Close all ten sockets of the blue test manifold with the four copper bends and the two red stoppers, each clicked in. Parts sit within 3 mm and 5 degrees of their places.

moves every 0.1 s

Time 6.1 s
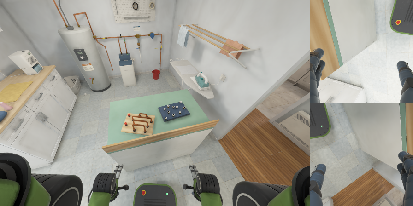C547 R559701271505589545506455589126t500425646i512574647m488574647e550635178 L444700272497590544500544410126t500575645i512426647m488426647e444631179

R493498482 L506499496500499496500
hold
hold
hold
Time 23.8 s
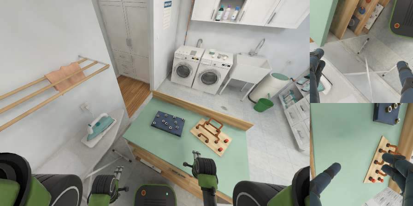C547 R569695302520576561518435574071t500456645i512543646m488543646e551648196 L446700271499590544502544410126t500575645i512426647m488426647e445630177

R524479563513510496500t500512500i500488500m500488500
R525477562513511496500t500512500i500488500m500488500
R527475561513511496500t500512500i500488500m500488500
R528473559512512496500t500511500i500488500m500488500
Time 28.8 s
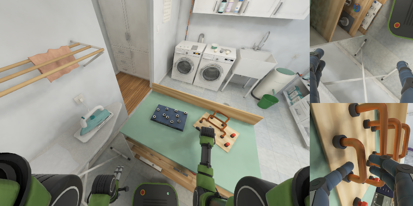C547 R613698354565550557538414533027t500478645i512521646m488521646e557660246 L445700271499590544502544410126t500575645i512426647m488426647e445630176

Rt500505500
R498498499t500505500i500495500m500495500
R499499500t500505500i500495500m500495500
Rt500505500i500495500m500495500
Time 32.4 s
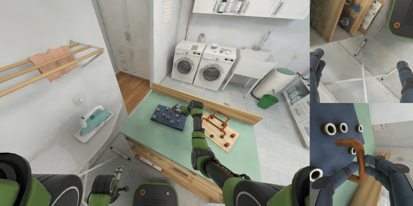C547 R544681400436550559464413534008t500487644i512513646m488513646e562648287 L445700270499590544502544410126t500575645i512426647m488426647e445630176

R465502518501477500500
R466503516501478500500
R468503513501479500500
R473502510500483500500
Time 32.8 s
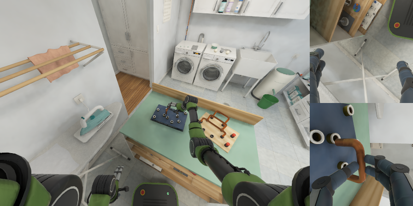C547 R532683405423549541457413523008t500487644i512513646m488513646e561640299 L446700270499590544502544410126t500575645i512426647m488426647e445630176

R480502507500487500500
R488501503
hold
hold
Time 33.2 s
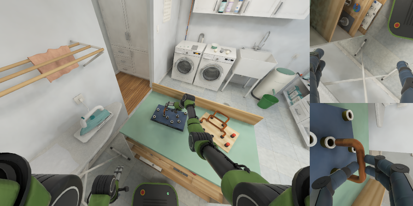C547 R528683407420549534455413520008t500487644i512513646m488513646e560635305 L446700270499590544502544410126t500575645i512426647m488426647e445630176

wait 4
R500498499
hold
R500498498
hold
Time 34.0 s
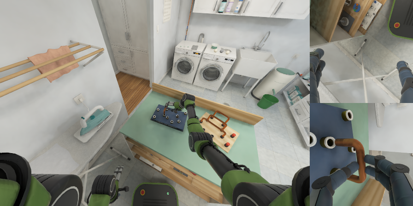C547 R528683407420549534455413520008t500487644i512513646m488513646e560635305 L446700270499590544502544410126t500575645i512426647m488426647e445630176

Rt500518492i500484493m500484493
hold
R501500499
R502505499
R503510499501500500500
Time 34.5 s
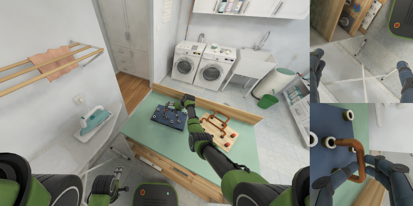C547 R528684406420549534455413520008t500487644i512513646m488513646e560635305 L446700270499590544502544410126t500575645i512426647m488426647e445630176

R502514499
R501516499
R500516499
R500517499
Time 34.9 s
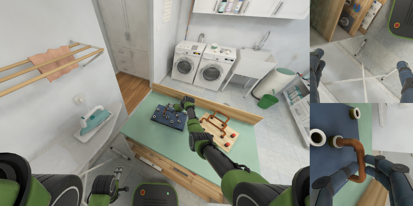C547 R529689407420549534455413519008t500487644i512513646m488512646e560635305 L446700270499590544502544410126t500575645i512426647m488426647e445630176

R500517499
R500516499500500500500
R500514498
R501515498
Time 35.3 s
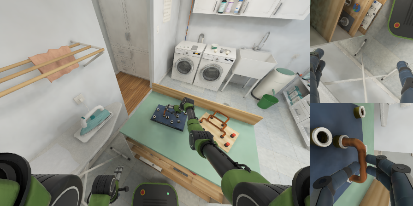C547 R529693408420548535455412518008t500490644i512515646m488515646e560633307 L446700271499590544502544410126t500575645i512426647m488426647e445630177

R500515498t500514494i500480492m500481492
R500512499t500516492i500482493m500482493
R499507499
R499501499
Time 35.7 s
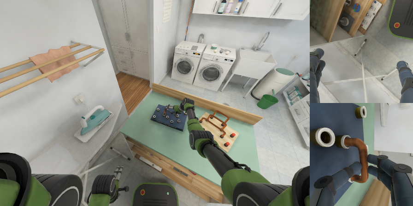C547 R529693408419548535456412518008t500492643i512517647m488517647e561633308 L446700271499590544502544410126t500575645i512426647m488426647e445630177

R498496500
R497492500
R497492500
hold
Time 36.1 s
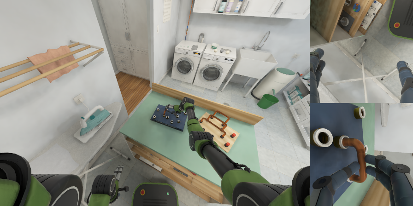C547 R529692406420549534455413519008t500489644i512513646m488513646e560634306 L445700270499590544502544410126t500575645i512426647m488426647e445630176

Rt500518491i500486494m500486494
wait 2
R499497500t500510496i500494498m500494498
R501498499t500499500i500500501m500500501
R503497498t500499500i500502500m500502500
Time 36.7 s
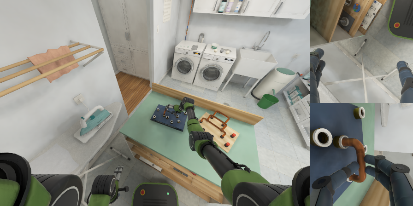C547 R529692406420549534455413519009t500487645i512513647m488513647e560634305 L445700270499590544502544410126t500575645i512426647m488426647e445630176

R506496497500500499500t500498500i500503500m500503500
R514492493t500497499i500504499m500504499
R523488489500502500500t500493500i500506500m500506500
R534487485500508500500t500493501i500506500m500506500
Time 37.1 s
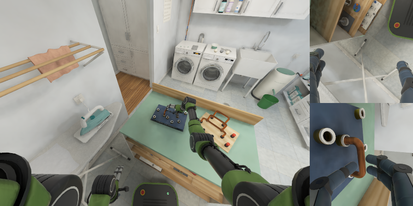C547 R533690405421550535454413519017t500483644i512517646m488517646e562636303 L446700270499590544502544410126t500575645i512426647m488426647e445630176

R540488481500515501500
R541491480500521500500t500497501
R540493479500523500500
R537495480500524500500
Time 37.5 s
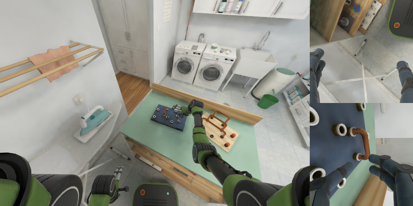C547 R546687399429550550459413528026t500478645i512521646m488521646e564645291 L445700270499590544502544410126t500575645i512426647m488426647e445630176

R535496481500524501500
R535497481499525501500
R534497481499524500500
R534497480500524500500
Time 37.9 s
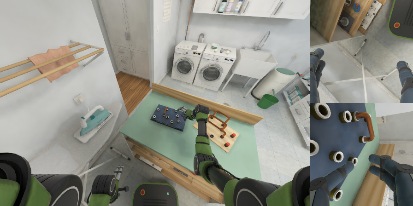C547 R557686395443550565468413538026t500478645i512521646m488521646e565651280 L446700270499590544502544410126t500575645i512426647m488426647e445630176

R533497480500524500500
R533497480500525500500
R532497480500525500500
R532497480500524500500
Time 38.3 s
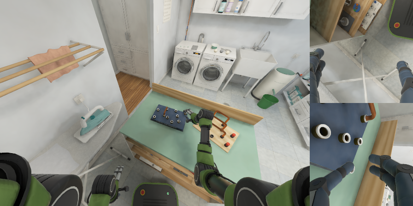C547 R569685389464550578479414546026t500478645i512521646m488521646e563655270 L445700270499590544502544410126t500575645i512426647m488426647e445630176

R532497481500524500500
R533497481500524500500
R532497481500525499500
R532497480500525499500
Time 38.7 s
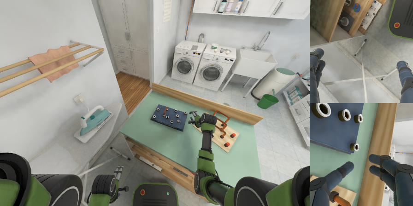C547 R580684383487551585493414550027t500478645i512521646m488521646e562657262 L446700270499590544502544410126t500575645i512426647m488426647e445630176

R532497480500525499500
R532497480500524500500
R532497480501524500500
R532497480500525500500
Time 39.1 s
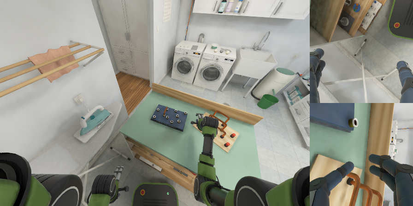C547 R593683376514551585508414550027t500478645i512521646m488521646e561659257 L446700270499590544502544410126t500575645i512426647m488426647e445630176

R532496481500525500500
R532497481500525500500
R532497481501524499500
R532497480501524499500
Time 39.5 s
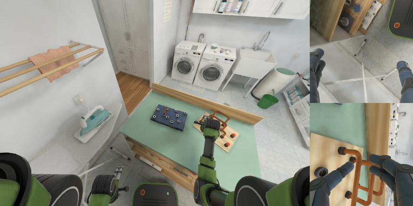C547 R603682370535551579521414546027t500478645i512521646m488521646e560659254 L446700270499590544502544410126t500575645i512426647m488426647e445630176

R531497480500524499500
R530497481500524500500
R528497483500522500500
R523497486500518500500
